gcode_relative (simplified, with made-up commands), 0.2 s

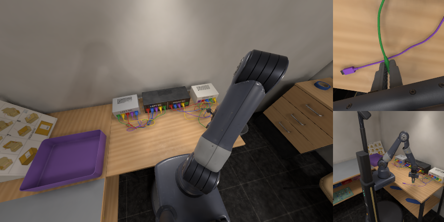R 314 -242 56, 0 0 -100, 49 -87 0, 7. Base. Head -12 53. Camera 14 137 770, 59 -12 -80, -20 -98 0

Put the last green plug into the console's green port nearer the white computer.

G91 G1 X20.4 Y7.1 Z18.7 A0.1 B0.5 C17.3 S0.0
